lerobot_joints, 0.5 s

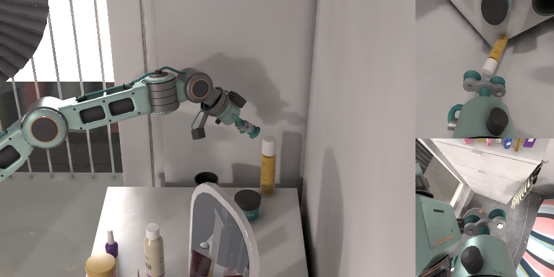R joints 144 40 93 110 63 -51 113, 377 -78 239, 9 56 -82, 99 -17 -1, 40. L joints 151 43 -34 36 20 -48 2, 454 894 202, 37 59 -72, -93 26 -26, 40. Torso joints 827. Camera 1395 -117 1091, -61 57 -55, 69 73 -1
{"right_j1.pos": 144.0, "right_j2.pos": 39.8, "right_j3.pos": 93.4, "right_j4.pos": 110.0, "right_j5.pos": 62.5, "right_j6.pos": -51.3, "right_j7.pos": 112.8, "right_grip.pos": 100, "left_j1.pos": 151.2, "left_j2.pos": 42.9, "left_j3.pos": -34.5, "left_j4.pos": 36.3, "left_j5.pos": 19.9, "left_j6.pos": -48.0, "left_j7.pos": 2.4, "left_grip.pos": 100, "t1.pos": 827.2}

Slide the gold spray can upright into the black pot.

{"right_j1.pos": 144.0, "right_j2.pos": 39.8, "right_j3.pos": 93.4, "right_j4.pos": 109.9, "right_j5.pos": 62.6, "right_j6.pos": -51.3, "right_j7.pos": 112.8, "right_grip.pos": 100, "left_j1.pos": 146.0, "left_j2.pos": 46.8, "left_j3.pos": -22.2, "left_j4.pos": 27.0, "left_j5.pos": 32.9, "left_j6.pos": -46.1, "left_j7.pos": 32.1, "left_grip.pos": 100, "t1.pos": 827.2}
